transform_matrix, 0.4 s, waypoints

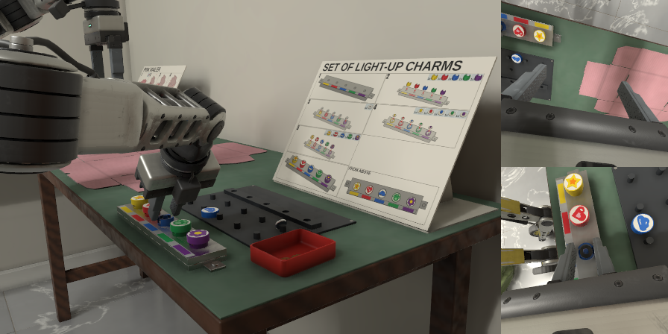R 398 -191 822, 0 64 -77, 100 0 0, 27. L 403 61 1021, 0 0 -100, 0 100 0, 110. Base. Camera 123 -877 1051, 53 82 -22, 84 -55 -3
right matrix: 0.000 1.000 -0.002 0.398 0.766 0.001 0.642 -0.191 0.642 -0.002 -0.766 0.822; gripper: 0.027
left matrix: -1.000 0.001 0.000 0.403 0.001 1.000 0.000 0.061 0.000 0.000 -1.000 1.021; gripper: 0.110
base: 0.000 0.000 0.000

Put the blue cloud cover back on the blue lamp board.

right matrix: 0.001 1.000 -0.002 0.423 0.766 0.001 0.642 -0.184 0.642 -0.002 -0.766 0.841
